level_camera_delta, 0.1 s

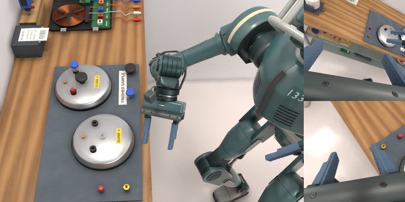R 17 880 530, -15 72 -68, -94 10 32, 62. L 254 689 314, -74 67 3, -12 -17 98, 110. Base. Camera 1123, 0 80 61, 100 0 0

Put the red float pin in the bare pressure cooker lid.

R437520483512534495485 L500500500500500500500 B500500500
